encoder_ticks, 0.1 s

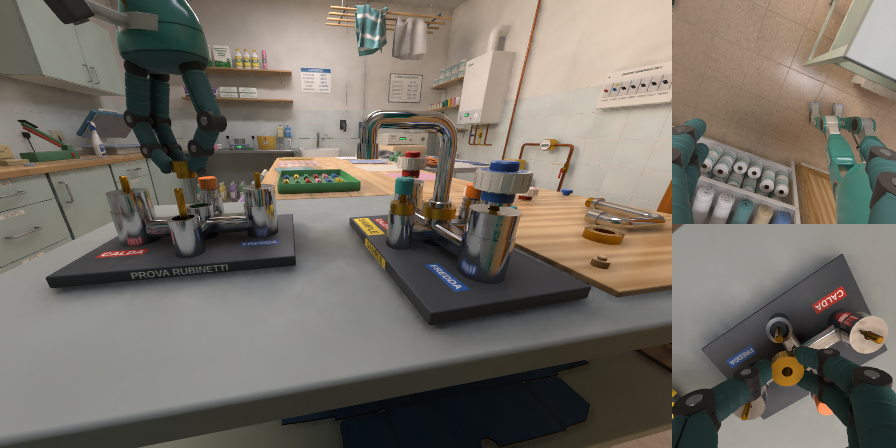R joints 120 45 -84 89 -75 84 -152, 512 -37 986, 3 3 -100, 76 65 4, 16, tips 0 -17 145, 12 16 146, -12 17 146. L joints 100 118 -48 124 -55 106 -51, 301 380 1116, 0 0 -100, 0 -100 0, 126, tips 0 75 145, 12 -74 147, -12 -74 147. Torso joints 432. Base. Head -30 20. Camera 184 -46 1009, 81 -47 -34, -50 -87 0
3415,2564,1091,3059,1198,3006,314,16,0,-17,145,12,16,146,-12,17,146,3181,3387,1497,3455,1417,3251,1468,126,0,75,145,12,-74,147,-12,-74,147,432,0,0,2048,1707,2275

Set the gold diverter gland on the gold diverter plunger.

3411,2569,1100,3107,1175,2992,261,2,0,3,135,12,2,140,-12,0,140,3181,3387,1497,3455,1417,3250,1468,126,0,75,145,12,-74,147,-12,-74,147,432,0,0,2048,1707,2275
